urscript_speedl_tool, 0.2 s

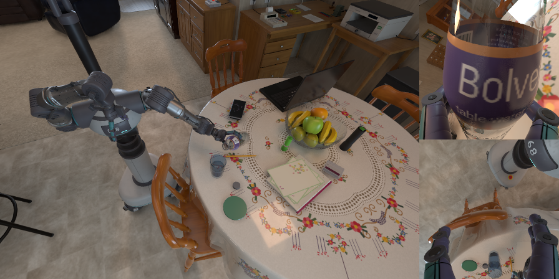R -300 497 442, 0 100 0, 7 0 100, 83, tips 0 -50 96, 8 49 97, -8 49 97. L 133 654 505, 91 18 -38, -33 87 -37, 49, tips 0 30 95, 8 -29 97, -8 -31 96. Camera 764, 2 78 62, 100 -2 0

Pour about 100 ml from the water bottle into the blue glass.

speedl(in_tool([0.000, 0.000, 0.000, 0.00, 0.00, 0.00]), a=5) # right
rq_move(0) # right
set_thumb([0.000, 0.000, 0.000]) # right
set_index([0.000, 0.000, 0.000]) # right
set_middle([0.000, 0.000, 0.000]) # right
speedl(in_tool([-0.015, -0.014, 0.005, -0.20, -0.01, -0.48]), a=5) # left
rq_move(151) # left
set_thumb([0.000, 0.000, 0.000]) # left
set_index([0.000, 0.000, 0.000]) # left
set_middle([0.000, 0.000, 0.000]) # left
